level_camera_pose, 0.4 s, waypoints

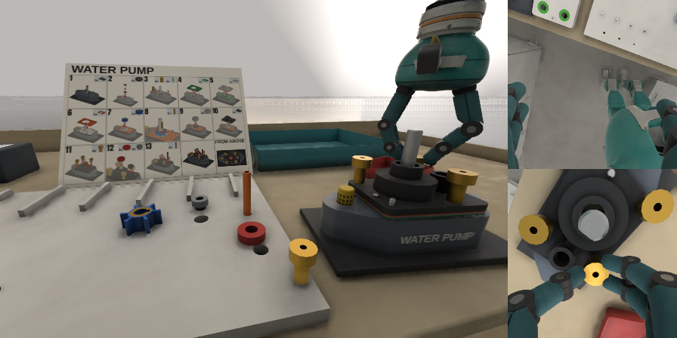R 237 77 303, 1 100 -1, -73 1 68, 15, tips 0 -15 144, 12 17 146, -12 17 146. L -355 -210 -18, 0 100 0, 88 0 48, 126, tips 0 75 145, 12 -74 147, -12 -74 147. Base. Head -29 18. Camera 187, 0 31 95, 100 0 0
R559519326501600499427501568015t500500500i500500500m500500500 L411447246500600500588500548126t500500500i500500500m500500500 B500500500 E500500

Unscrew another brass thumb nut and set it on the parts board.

R559519326501600499400501498000t500513494i500489496m500489496 L411447245 E501499
